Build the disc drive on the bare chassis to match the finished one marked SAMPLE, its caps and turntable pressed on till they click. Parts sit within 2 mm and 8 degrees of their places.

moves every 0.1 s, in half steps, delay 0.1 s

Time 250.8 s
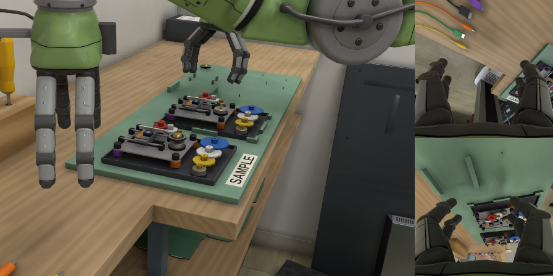C523 R509573514487597478587501451091t518445647i518552647m482552647r482449647e582539494 L468557375500600500485500599126t518574647i518426647m482426647r482574647e541519385

R491506598509500495500t500507500i500489495m500490497r500512493e467472538 Le498502499
R491506598512500494500t500508500i500489490m500489492r500512488
R493504596514500496500t500508498i500487485m500487486r500512486
R493506596511500496500t500509495i500489488m500488487r500511490
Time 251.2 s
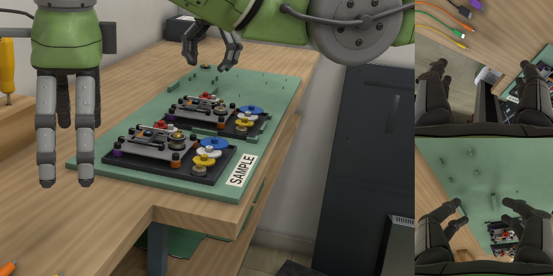C523 R508574536491598485587500451066t518454646i518536638m482538640r482465636e574533503 L468557375500600500485500599126t518574647i518426647m482426647r482574647e541519385

R491504598511500496500t500509492i500489493m500489491r500510495
R490504597512500494500t500509488i500497497m500491496r500503498
R490506597512502494500t500511489i500496500m500498499r500504500
R490510597512502497500t500510492i500497500m500497500
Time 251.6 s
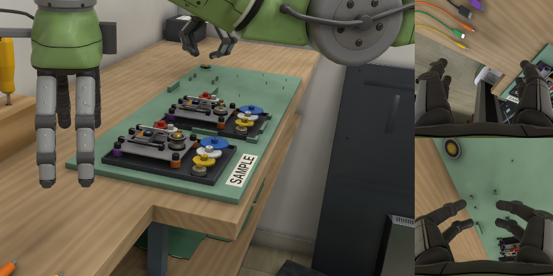C523 R506576558496600491587499451045t518467634i518527630m482526631r482473631e566527515 L468557375500600500485500599126t518574647i518426647m482426647r482574647e541519385

R492518588512500497500t500508496m500498500
R493528576510500497500t500502501i500499499m500498499r500501499
R495536555510500497500t500495503i500496498m500496498r500504498
R496540528508500499500t500502500i500499500m500499500r500501500
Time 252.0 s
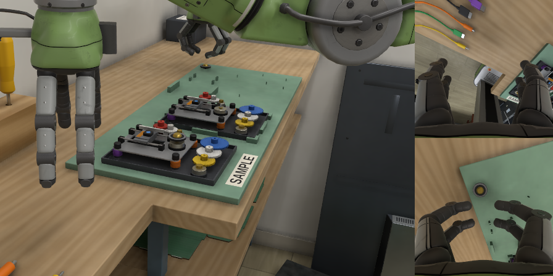C523 R504582575500600497587499451037t518472633i518524630m482524630r482476630e561522524 L468557375500600500485500599126t518574647i518426647m482426647r482574647e541519385

R498532509i500500501
R500514500m500501501r500498501
R502502497t500502499r500499500
hold
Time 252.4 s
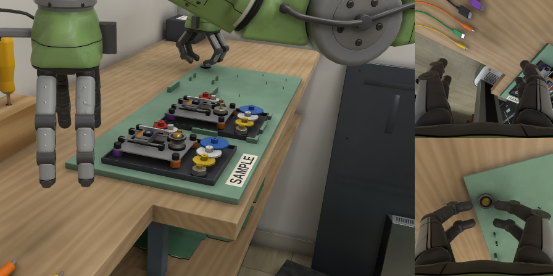C523 R504586576500600499587500451033t518475631i518524631m482524631r482476631e561522524 L468557375500600500485500599126t518574647i518426647m482426647r482574647e541519385

hold
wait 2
R500498497
hold
hold
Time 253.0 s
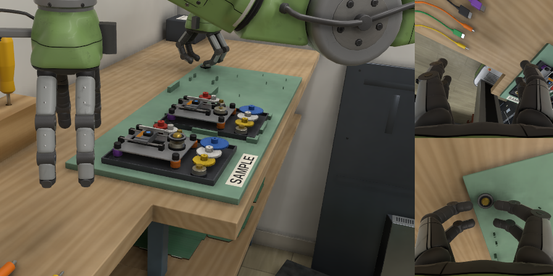C523 R504587576500600500587500451033t518475631i518524631m482524631r482476631e561522524 L468557375500600500485500599126t518574647i518426647m482426647r482574647e541519385

hold
R505504497
R507508495
R505510497
R503508500
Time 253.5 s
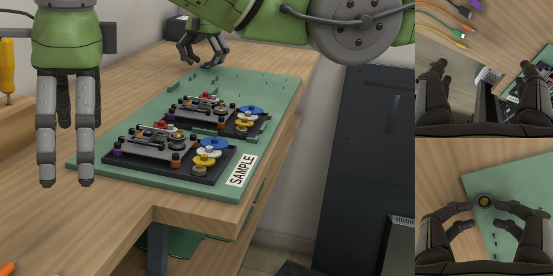C523 R504588575499600500587500451033t518475631i518524631m482524631r482476631e561523523 L468557375500600500485500599126t518574647i518426647m482426647r482574647e541519385

R503506500
R501502498
hold
hold
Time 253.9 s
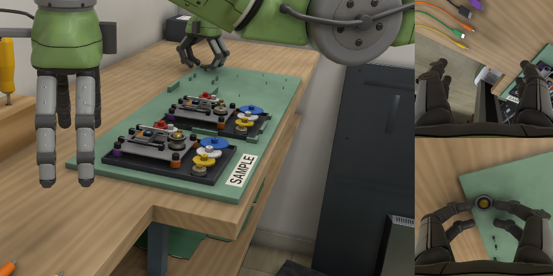C523 R504589575500600500587500451033t518475631i518524631m482524631r482476631e561524523 L468557375500600500485500599126t518574647i518426647m482426647r482574647e541519385

Rt500503500i500497500m500497500r500503500
Rt500505500i500495500m500495500r500505500
Ri500495500
Rt500504500i500495500m500495500r500505500
Ri500495500m500495500r500505500
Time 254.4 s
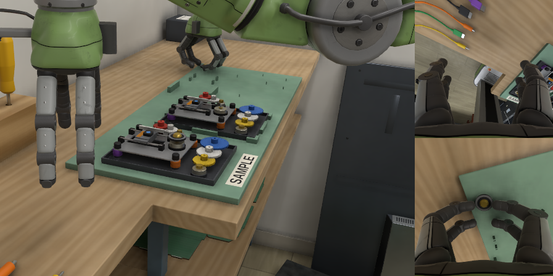C523 R504589575500600500587500451024t518480631i518520631m482520630r482480630e561524523 L468557375500600500485500599126t518574647i518426647m482426647r482574647e541519385

Rt500499500i500499500
Rt500499499i500496498m500498499r500502499
Rt500501498i500495497m500498498r500502498
R503496500t500503498i500494497m500496498r500504498
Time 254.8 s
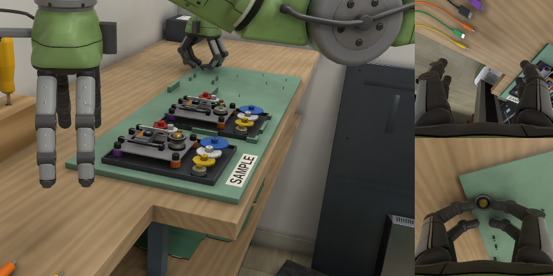C523 R504589575500600500587500451022t518479631i518518630m482516630r482484630e561524523 L468557375500600500485500599126t518574647i518426647m482426647r482574647e541519385

R502480497t500504499i500495499m500497499r500503499
R503462492
R505450471
R506446444
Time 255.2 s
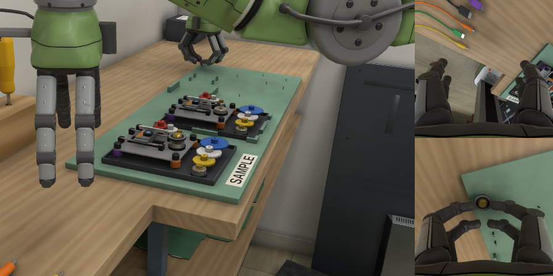C523 R505584574499600500587501451022t518480631i518518631m482513629r482487629e563524521 L468557375500600500485500599126t518574647i518426647m482426647r482574647e541519385

R509458418
R511476402
R510490393
R510498393
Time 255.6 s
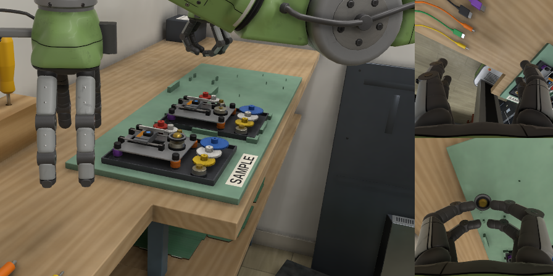C523 R506576556499600501587501451022t518480631i518517631m482513629r482487629e568530509 L468557375500600500485500599126t518574647i518426647m482426647r482574647e541519385

R512500395
R512500395
R512502392
R512502392
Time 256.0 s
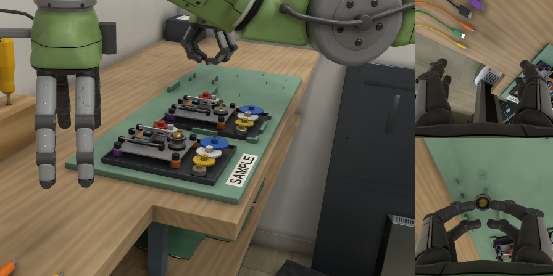C523 R508576533499600501587501451022t518480631i518517631m482513629r482487629e575535497 L468557375500600500485500599126t518574647i518426647m482426647r482574647e541519385

R512500395
R512500395498500499500
R510502393
R512502395
